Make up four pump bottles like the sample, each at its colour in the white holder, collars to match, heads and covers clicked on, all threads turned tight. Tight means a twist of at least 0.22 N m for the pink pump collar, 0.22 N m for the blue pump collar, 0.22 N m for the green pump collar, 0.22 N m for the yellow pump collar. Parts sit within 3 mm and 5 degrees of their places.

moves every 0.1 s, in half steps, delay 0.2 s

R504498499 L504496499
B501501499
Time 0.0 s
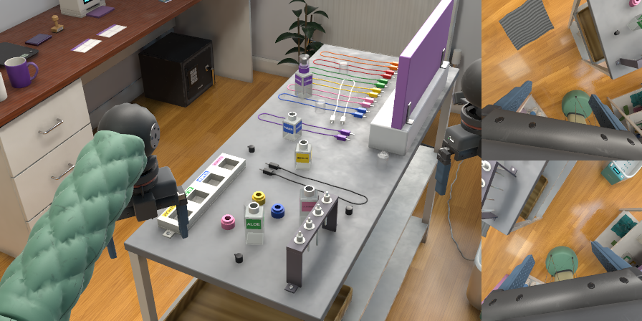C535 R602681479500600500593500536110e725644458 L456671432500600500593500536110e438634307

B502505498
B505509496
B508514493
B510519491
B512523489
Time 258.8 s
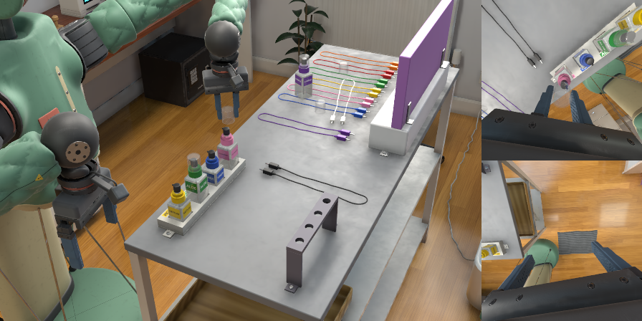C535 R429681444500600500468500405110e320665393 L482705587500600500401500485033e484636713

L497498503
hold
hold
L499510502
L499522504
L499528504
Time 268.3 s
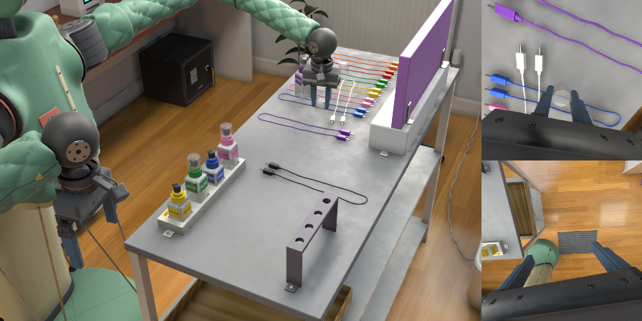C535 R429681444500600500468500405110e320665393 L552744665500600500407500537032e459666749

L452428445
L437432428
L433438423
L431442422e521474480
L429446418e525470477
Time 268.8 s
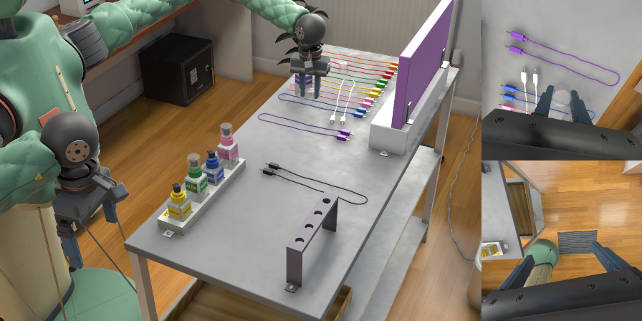C535 R429681444500600500468500405110e320665393 L540727652501600500407501537032e458662749

L429448416e529468471
L429452416
L427454416
L425458417
L427462416e542460449
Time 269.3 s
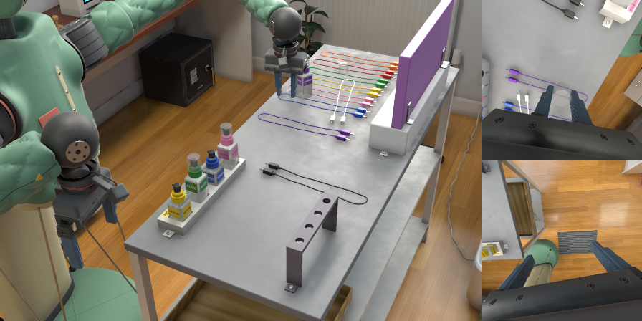C535 R429681444500600500468500405110e320665393 L521713629501600500407501536032e464655743

L424464413
L425468415
L426474415e548462433
L423480411e551458422
L423488411e552462417
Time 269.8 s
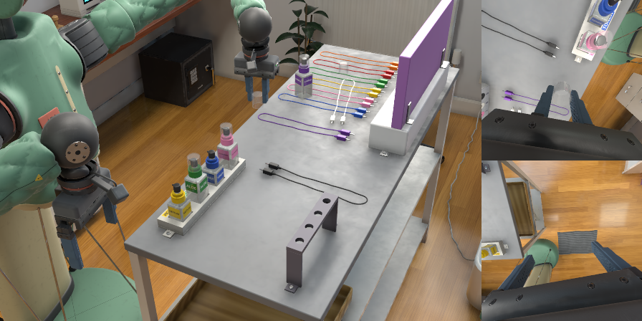C535 R429681444500600500468500405110e320665393 L500704605501600500407501536032e474645730

L427496416e549468416
L431504424e545474417
L440512432e542482420
L452518445e536492428
L461522457e531498440
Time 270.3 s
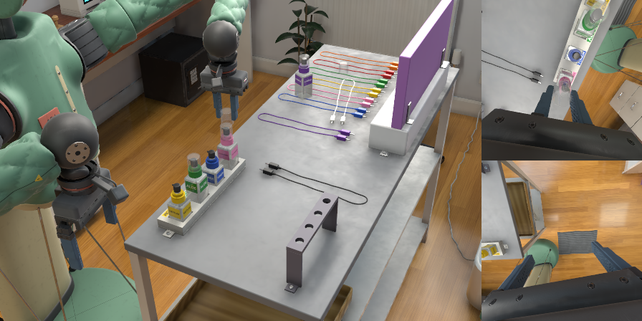C535 R429681444500600500468500405110e320665393 L480703581501600501407501536032e486634708

L468522467e525500454
L475518476
L483512484
L490506493
L496502499
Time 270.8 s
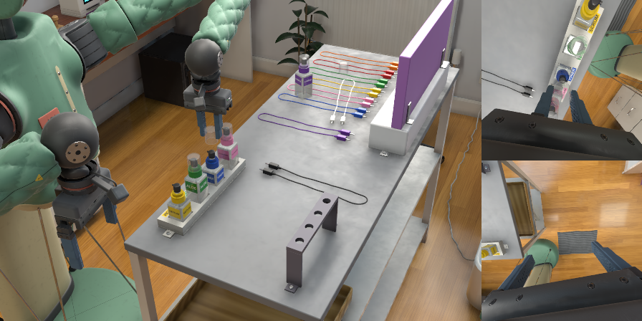C535 R429681444500600500468500405110e320665393 L471709571501600500407501537032e493632694

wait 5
L499496502
hold
hold
hold
L501510502
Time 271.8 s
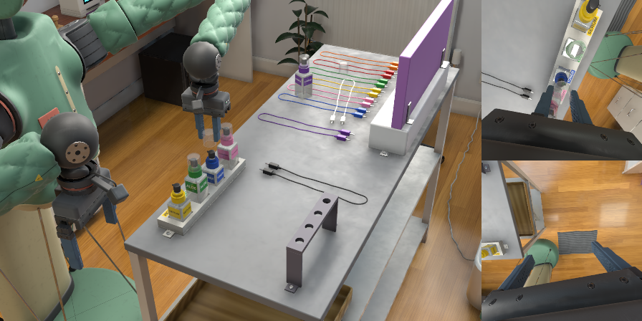C535 R429681444500600500468500405110e320665393 L471710570501600500407501537032e494632692

L501522502
L501528502
L501528502
L499530502
L499528502e509514489
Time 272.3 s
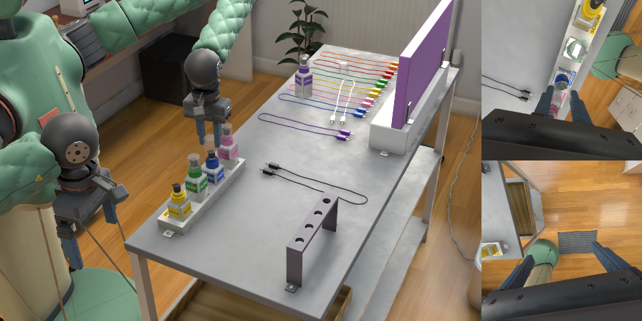C535 R429681444500600500468500405110e320665393 L471715570500600500407500537032e495634691

L499526502e508512492
L499526502e508514492
L499524502
L499520502
L498520501
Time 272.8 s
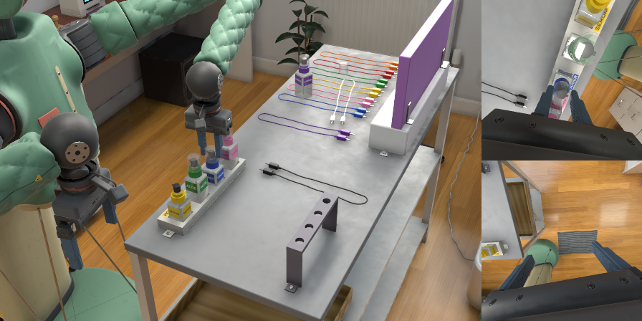C535 R429681444500600500468500405110e320665393 L471723570501600500407500537032e497638690

L498518501
L499510502
L499500502
L499490502
L499482502
